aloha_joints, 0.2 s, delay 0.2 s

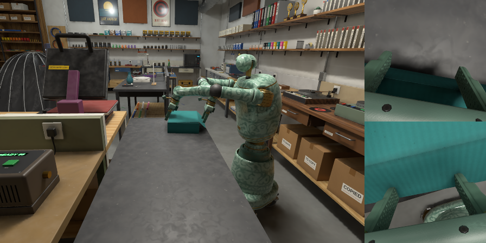R joints 113 5 -98 109 110 -106 146, 460 33 862, 34 -4 -94, -12 -99 0, 80. L joints 115 -7 -117 40 -97 70 21, 734 -10 874, 41 -7 -91, -14 -99 1, 91. Torso joints 190. Base. Camera 799 1506 1349, -11 -94 -32, -99 11 2
[2.000, -0.122, -2.041, 0.700, -1.696, 1.222, 0.364, 0.83, 1.980, 0.089, -1.718, 1.907, 1.919, -1.850, 2.544, 0.73, 0.190, 0.000, 0.000, 0.000]

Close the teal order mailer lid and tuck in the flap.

[2.000, -0.125, -2.040, 0.694, -1.695, 1.224, 0.359, 0.83, 1.972, 0.088, -1.737, 1.893, 1.872, -1.853, 2.538, 0.73, 0.189, 0.000, 0.000, 0.000]
